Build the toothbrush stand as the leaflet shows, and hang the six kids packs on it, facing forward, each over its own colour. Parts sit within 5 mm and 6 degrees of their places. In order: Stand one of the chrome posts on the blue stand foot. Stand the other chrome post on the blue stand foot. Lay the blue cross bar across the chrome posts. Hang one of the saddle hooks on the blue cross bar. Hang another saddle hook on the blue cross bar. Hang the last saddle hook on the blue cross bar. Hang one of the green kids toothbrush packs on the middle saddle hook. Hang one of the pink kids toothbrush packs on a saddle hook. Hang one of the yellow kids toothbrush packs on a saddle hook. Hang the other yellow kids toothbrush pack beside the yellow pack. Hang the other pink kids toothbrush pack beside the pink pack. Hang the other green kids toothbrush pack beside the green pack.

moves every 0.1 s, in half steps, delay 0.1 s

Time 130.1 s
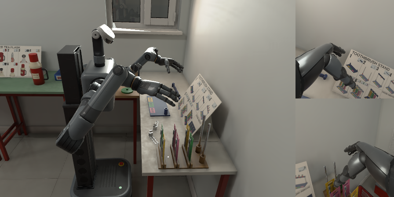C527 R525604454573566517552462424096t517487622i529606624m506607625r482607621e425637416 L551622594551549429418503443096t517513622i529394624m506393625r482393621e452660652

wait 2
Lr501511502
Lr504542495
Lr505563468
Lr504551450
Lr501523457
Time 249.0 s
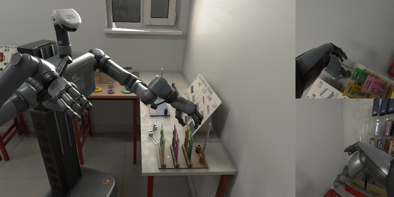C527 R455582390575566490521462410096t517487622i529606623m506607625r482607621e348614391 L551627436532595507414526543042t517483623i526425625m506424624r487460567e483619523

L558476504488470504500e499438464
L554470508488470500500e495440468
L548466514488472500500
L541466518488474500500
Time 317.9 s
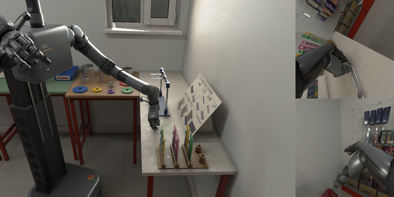C527 R422548399575566490521462410096t517487622i529606623m506607625r482607621e314580400 L517685509530595494519500598008t517468623i524444625m506444624r487460566e436615578

L500440504500496500500r500500497
L502418512500488500500t506467483i498524488m500511494r500500497
L503406524500476500500t505474489i498523490m500508496r500500497
L504408542502460500500t505477491i498522491m500507497r500500497
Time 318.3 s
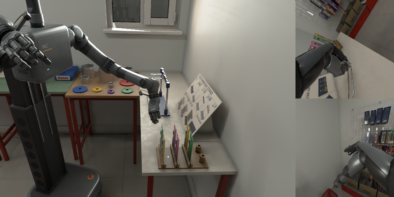C527 R422548399575566490521462410096t517487622i529606623m506607625r482607621e314580400 L517670511531595496511501599001t516463622i524442625m506449622r487460562e435614583

L508412554502446500500t506473488i498524490m500509496r500500497
L510412560500438500500t506470485i498525488m500511494e467508537
L510412562500436500500t506467483i498526487r500499498e469510525
L508412562502436500500
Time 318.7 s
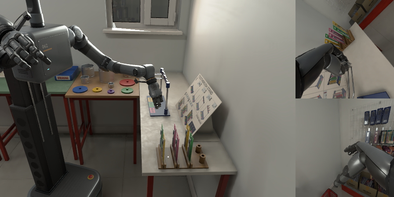C527 R422548399575566490521462410096t517487622i529606623m506607625r482607621e315580400 L519651524529595508471500596001t516463622i524443626m506449623r487460559e429615594

L508412562502436498500t507468483r500499499
L510412562500438500500r500499499
L512414564500436500500
L519420569502432500500
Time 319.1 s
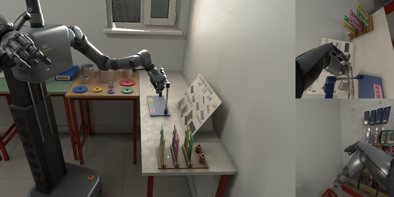C527 R422548399575566490521462410096t517487622i529606623m506607625r482607621e314580400 L520632538522595520431501572001t516463622i524442626m506449623r487458557e426615597

L529428573502428500500
L541442578502426500500
L549460578502428500500
L555480574502434500500
